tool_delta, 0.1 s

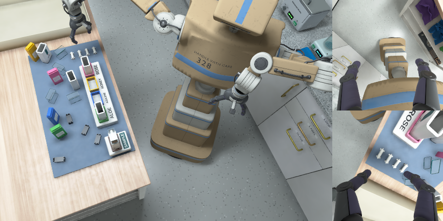R -340 1118 896, 0 100 0, -63 0 -78, 77, tips 0 -47 146, 0 46 146. L 354 959 439, 0 100 0, -95 0 31, 126, tips 0 75 146, 0 -74 147. Base. Camera 1269, 9 91 40, 100 -10 0

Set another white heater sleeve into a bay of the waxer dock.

R499499500500500500501t500500500i500500500 L499500500500500500500 B463467535
